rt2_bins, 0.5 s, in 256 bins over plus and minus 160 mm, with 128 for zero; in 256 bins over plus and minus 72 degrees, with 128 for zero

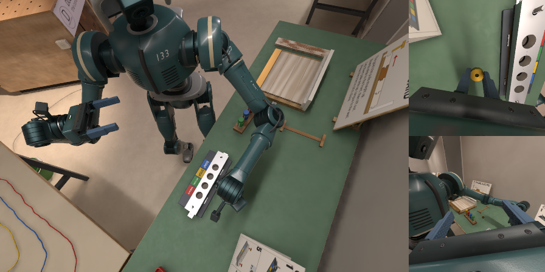R 321 -63 1249, -30 95 -7, 92 31 25, 110. L 516 258 915, 0 2 -100, -76 -65 -1, 27. Base. Camera 597 253 1663, -42 -12 -90, -1 99 -13

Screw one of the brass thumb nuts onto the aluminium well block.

0 128 128 128 128 128 128 0 147 42 139 128 129 102 218 128 128 128
